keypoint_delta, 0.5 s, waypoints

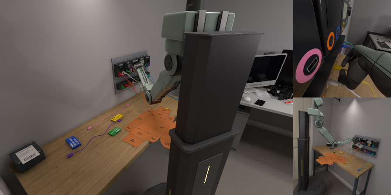R -82 512 1366, -37 88 30, 65 1 76, 1, tips 20 42 129, 24 70 132, 8 54 76, -14 51 67. Base. Camera 689, 0 45 89, 100 0 0

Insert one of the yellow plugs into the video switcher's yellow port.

R508490494494500491507500507t501492500i499510499m500499506r500498505
